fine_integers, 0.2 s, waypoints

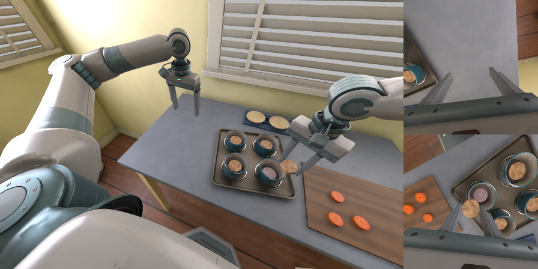R 471 -125 97, 0 0 -100, 48 88 0, 49. L 544 329 127, 0 0 -100, 0 100 0, 103. Base. Camera 126 37 503, 61 31 -73, 45 -89 0
47072,-12534,9738,7700,30437,-71,4871,54416,32895,12684,-9,31382,-54,10261,0,0,0

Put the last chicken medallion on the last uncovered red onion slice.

46185,-8911,9165,7699,30449,56,4726,54420,32896,12680,-8,31381,-70,10261,1,-1,-2
